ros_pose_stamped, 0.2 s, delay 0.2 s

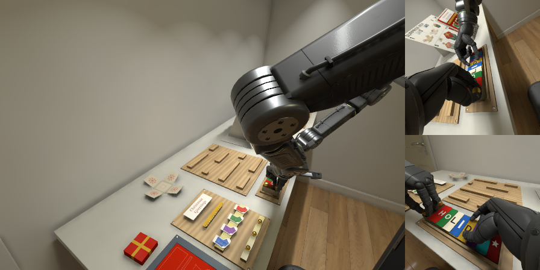R 321 -118 835, -8 64 -77, 99 16 2, 15, tips 13 20 104, 12 59 105, 5 36 62, -8 34 55, -17 33 50. L 298 -7 849, 2 -4 -100, -42 91 -4, 8, tips 13 -27 104, 20 -47 105, 6 -46 105, -8 -34 50, -17 -33 45. Base. Camera 236 597 1296, 49 -76 -42, -84 -55 2
right_pose: {position: {x: 0.3210, y: -0.1179, z: 0.8348}, orientation: {x: -0.606, y: -0.718, z: -0.231, w: 0.253}}
right_gripper: {position: 0.0154}
right_thumb: {thumb_x: 0.0131, thumb_y: 0.0197, thumb_z: 0.1039}
right_index: {index_x: 0.0123, index_y: 0.0588, index_z: 0.1054}
right_middle: {middle_x: 0.0054, middle_y: 0.0365, middle_z: 0.0624}
right_ring: {ring_x: -0.0082, ring_y: 0.0335, ring_z: 0.0554}
right_little: {little_x: -0.0175, little_y: 0.0327, little_z: 0.0503}
left_pose: {position: {x: 0.2984, y: -0.0072, z: 0.8487}, orientation: {x: -0.215, y: 0.976, z: -0.020, w: 0.005}}
left_gripper: {position: 0.0077}
left_thumb: {thumb_x: 0.0134, thumb_y: -0.0265, thumb_z: 0.1039}
left_index: {index_x: 0.0200, index_y: -0.0473, index_z: 0.1051}
left_middle: {middle_x: 0.0056, middle_y: -0.0464, middle_z: 0.1047}
left_ring: {ring_x: -0.0079, ring_y: -0.0340, ring_z: 0.0498}
left_little: {little_x: -0.0174, little_y: -0.0329, little_z: 0.0450}
base: {forward: 0.0000, left: 0.0000, turn_left: 0.000}

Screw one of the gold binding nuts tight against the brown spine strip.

right_pose: {position: {x: 0.3194, y: -0.1187, z: 0.8297}, orientation: {x: -0.606, y: -0.719, z: -0.230, w: 0.250}}
right_gripper: {position: 0.0239}
right_thumb: {thumb_x: -0.0010, thumb_y: 0.0112, thumb_z: 0.1028}
right_index: {index_x: 0.0122, index_y: 0.0584, index_z: 0.1054}
right_middle: {middle_x: 0.0049, middle_y: 0.0365, middle_z: 0.0626}
right_ring: {ring_x: -0.0082, ring_y: 0.0335, ring_z: 0.0557}
right_little: {little_x: -0.0172, little_y: 0.0327, little_z: 0.0505}
left_pose: {position: {x: 0.2980, y: -0.0071, z: 0.8492}, orientation: {x: 0.271, y: 0.963, z: -0.017, w: -0.004}}
left_gripper: {position: 0.0000}
left_thumb: {thumb_x: 0.0139, thumb_y: -0.0375, thumb_z: 0.1003}
left_index: {index_x: 0.0182, index_y: -0.0395, index_z: 0.1022}
left_middle: {middle_x: 0.0050, middle_y: -0.0405, middle_z: 0.1019}
left_ring: {ring_x: -0.0080, ring_y: -0.0340, ring_z: 0.0487}
left_little: {little_x: -0.0174, little_y: -0.0339, little_z: 0.0433}
